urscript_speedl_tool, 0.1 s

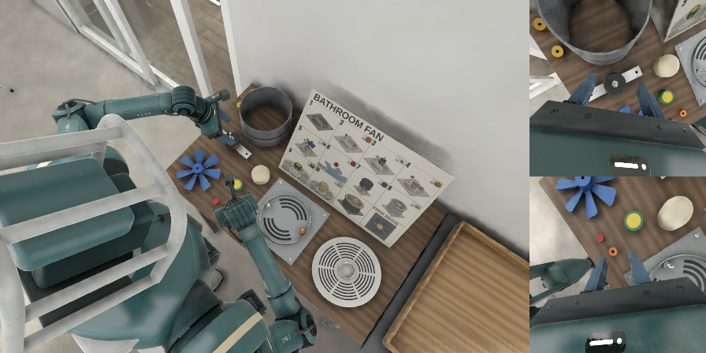R -130 973 313, -22 89 40, 88 0 47, 39. L -147 948 553, 45 89 8, 17 0 -99, 71. Base. Camera 1051, -3 92 38, 100 4 0

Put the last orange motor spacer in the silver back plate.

speedl(in_tool([0.002, -0.024, 0.088, 0.00, 0.00, 0.00]), a=5) # right
rq_move(164) # right
speedl(in_tool([-0.001, -0.007, 0.001, 0.00, 0.00, 0.00]), a=5) # left
rq_move(90) # left
set_base([0.000, 0.000, 0.00])
